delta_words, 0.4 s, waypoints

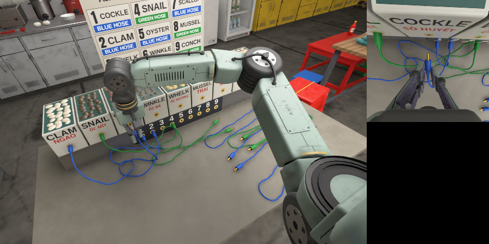R -196 475 480, -7 99 12, 87 0 49, 13. Base. Camera 608, -4 67 75, 100 6 0

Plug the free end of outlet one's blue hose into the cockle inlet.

R left 8 down 4 away 16 tipaway 0 close 13 B500500500
